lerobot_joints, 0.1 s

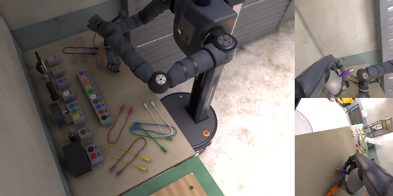R joints 12 37 -17 106 74 -75 -89, 470 -196 14, 41 10 -91, -23 97 0, 5, tips 18 31 106, 19 59 108, 6 44 75, -10 40 66, -21 39 60. L joints 84 7 -67 83 98 -53 4, 482 -202 345, -23 -43 -87, -34 88 -34, 1, tips 19 -35 106, 19 -56 108, 6 -45 62, -11 -44 55, -22 -42 50. Torso joints 757. Base. Camera 736 825 1214, -25 -51 -82, -90 44 0
{"right_j1.pos": 11.5, "right_j2.pos": 37.2, "right_j3.pos": -16.5, "right_j4.pos": 105.6, "right_j5.pos": 73.7, "right_j6.pos": -75.5, "right_j7.pos": -89.2, "right_grip.pos": 5, "right_thumb_x.pos": 17.6, "right_thumb_y.pos": 31.4, "right_thumb_z.pos": 106.3, "right_index_x.pos": 18.5, "right_index_y.pos": 59.0, "right_index_z.pos": 108.2, "right_middle_x.pos": 6.3, "right_middle_y.pos": 43.6, "right_middle_z.pos": 74.6, "right_ring_x.pos": -9.7, "right_ring_y.pos": 40.1, "right_ring_z.pos": 66.4, "right_little_x.pos": -21.1, "right_little_y.pos": 39.1, "right_little_z.pos": 59.6, "left_j1.pos": 83.6, "left_j2.pos": 7.2, "left_j3.pos": -67.3, "left_j4.pos": 82.6, "left_j5.pos": 98.4, "left_j6.pos": -52.6, "left_j7.pos": 4.0, "left_grip.pos": 1, "left_thumb_x.pos": 18.6, "left_thumb_y.pos": -34.6, "left_thumb_z.pos": 106.1, "left_index_x.pos": 18.5, "left_index_y.pos": -56.3, "left_index_z.pos": 107.8, "left_middle_x.pos": 6.0, "left_middle_y.pos": -45.1, "left_middle_z.pos": 62.3, "left_ring_x.pos": -10.6, "left_ring_y.pos": -43.5, "left_ring_z.pos": 55.4, "left_little_x.pos": -22.5, "left_little_y.pos": -42.2, "left_little_z.pos": 50.5, "t1.pos": 757.0, "forward.pos": 0.0, "left.pos": 0.0, "turn_left.pos": 0.0}

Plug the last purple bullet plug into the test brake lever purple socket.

{"right_j1.pos": 11.6, "right_j2.pos": 37.2, "right_j3.pos": -16.5, "right_j4.pos": 105.6, "right_j5.pos": 73.7, "right_j6.pos": -75.5, "right_j7.pos": -89.2, "right_grip.pos": 0, "right_thumb_x.pos": 17.2, "right_thumb_y.pos": 34.2, "right_thumb_z.pos": 106.3, "right_index_x.pos": 18.3, "right_index_y.pos": 55.4, "right_index_z.pos": 108.2, "right_middle_x.pos": 6.3, "right_middle_y.pos": 43.7, "right_middle_z.pos": 74.7, "right_ring_x.pos": -10.6, "right_ring_y.pos": 40.2, "right_ring_z.pos": 66.2, "right_little_x.pos": -21.6, "right_little_y.pos": 39.0, "right_little_z.pos": 59.6, "left_j1.pos": 83.6, "left_j2.pos": 7.2, "left_j3.pos": -67.3, "left_j4.pos": 82.6, "left_j5.pos": 98.4, "left_j6.pos": -52.6, "left_j7.pos": 3.9, "left_grip.pos": 0, "left_thumb_x.pos": 19.5, "left_thumb_y.pos": -43.1, "left_thumb_z.pos": 102.1, "left_index_x.pos": 19.8, "left_index_y.pos": -48.1, "left_index_z.pos": 102.8, "left_middle_x.pos": 6.0, "left_middle_y.pos": -45.2, "left_middle_z.pos": 62.2, "left_ring_x.pos": -10.8, "left_ring_y.pos": -43.7, "left_ring_z.pos": 55.0, "left_little_x.pos": -22.1, "left_little_y.pos": -42.2, "left_little_z.pos": 50.5, "t1.pos": 757.0, "forward.pos": 0.1, "left.pos": 0.0, "turn_left.pos": 0.0}
